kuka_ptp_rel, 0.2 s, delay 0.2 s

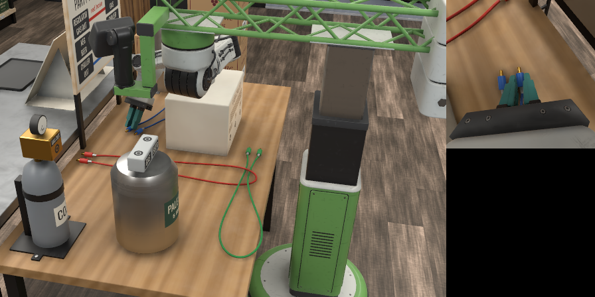R joints 101 84 -109 96 119 -65 93, 632 -348 20, 20 54 -82, 94 -34 0, 16. Torso joints 378. Base. Camera -3 1374 1016, 14 -85 -52, -98 -18 3

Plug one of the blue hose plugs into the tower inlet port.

PTP_REL {A1 0.37, A2 0.91, A3 0.82, A4 0.90, A5 0.58, A6 -0.53, A7 0.65}
GRIP(0.0)
